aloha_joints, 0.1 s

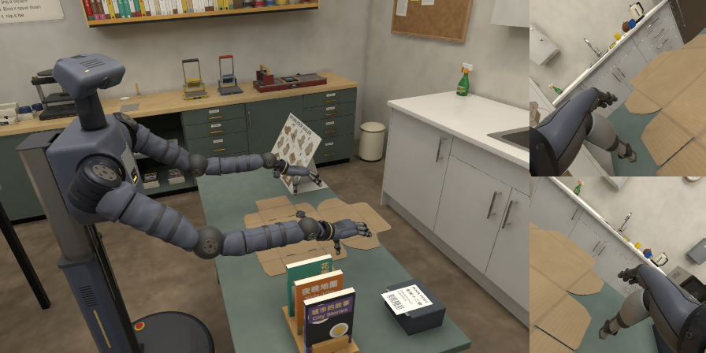R joints 49 9 -21 40 33 -23 -12, 810 -193 880, 44 9 -89, 88 17 45, 96, tips 15 -12 123, 21 106 124, 4 106 125, -13 107 122, -28 104 102. L joints 46 10 -16 47 27 -33 -10, 788 214 871, 35 -6 -94, -92 17 -35, 96, tips 15 12 123, 21 -106 124, 4 -106 125, -13 -107 122, -28 -104 102. Torso joints 749. Base. Camera 357 -1071 1664, 16 87 -47, 97 -21 -6
[0.799, 0.175, -0.285, 0.813, 0.470, -0.576, -0.176, 1.00, 0.015, 0.012, 0.123, 0.021, -0.106, 0.124, 0.004, -0.106, 0.125, -0.013, -0.107, 0.122, -0.028, -0.104, 0.102, 0.852, 0.158, -0.371, 0.701, 0.574, -0.401, -0.217, 1.00, 0.015, -0.012, 0.123, 0.021, 0.106, 0.124, 0.004, 0.106, 0.125, -0.013, 0.107, 0.122, -0.028, 0.104, 0.102, 0.749, 0.000, 0.000, 0.000]

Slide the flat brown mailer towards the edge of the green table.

[0.800, 0.173, -0.285, 0.810, 0.469, -0.573, -0.176, 1.00, 0.015, 0.012, 0.123, 0.021, -0.106, 0.124, 0.004, -0.106, 0.125, -0.013, -0.107, 0.122, -0.028, -0.104, 0.102, 0.858, 0.159, -0.380, 0.679, 0.609, -0.378, -0.246, 1.00, 0.015, -0.012, 0.123, 0.021, 0.106, 0.124, 0.004, 0.106, 0.125, -0.013, 0.107, 0.122, -0.028, 0.104, 0.102, 0.749, 0.000, 0.000, 0.000]
